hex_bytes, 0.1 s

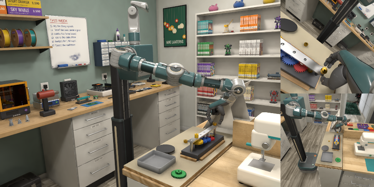R 388 427 1224, -1 100 0, -76 -1 65, 32, tips 15 23 124, 24 70 125, 6 71 125, -10 41 66, -21 39 59. Base. Camera 550, -1 20 98, 100 5 0

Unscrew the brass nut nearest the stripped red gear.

80880A7FF8028029B1A9C800800800800800800800800800800800800800800800800800800
